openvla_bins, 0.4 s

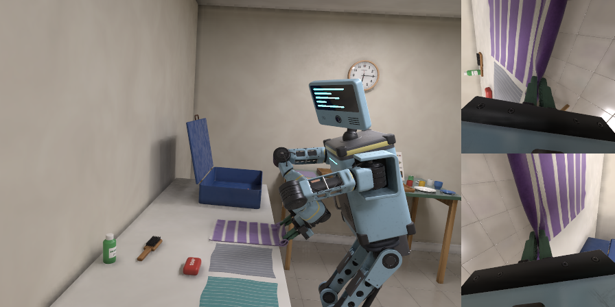R 281 382 1756, -77 62 16, -63 -77 -7, 6. L 269 411 1582, -77 62 15, 64 77 8, 6. Base. Camera 662, 6 -99 -16

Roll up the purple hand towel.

147 128 126 125 134 86 0 147 128 127 124 135 87 1 128 128 128
